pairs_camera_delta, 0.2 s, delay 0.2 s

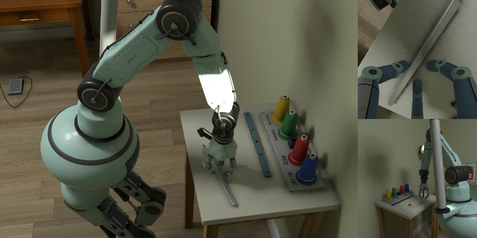R 139 166 1482, 0 71 71, 95 -23 23, 34, tips 0 -25 147, 22 13 147, -22 12 147. Base. Camera 1198, 0 -71 -71

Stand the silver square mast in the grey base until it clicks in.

position x=+0 y=+16 z=+18 rotation rx=+0.0 ry=+0.1 rz=-0.1 grip=-1 index index_x=+0 index_y=+0 index_z=+0 middle middle_x=+0 middle_y=+0 middle_z=+0 | base forward=+0 left=+0 turn_left=+0.0
